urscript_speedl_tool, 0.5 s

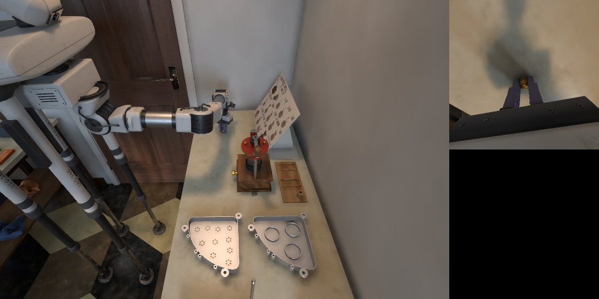R -48 772 1022, -1 100 0, 86 0 -52, 17. Base. Camera 786, -3 67 74, 100 5 0

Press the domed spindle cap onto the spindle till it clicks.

speedl(in_tool([-0.023, 0.029, -0.083, 0.00, 0.00, 0.05]), a=5)
rq_move(254)
set_base([0.000, 0.000, 0.000])
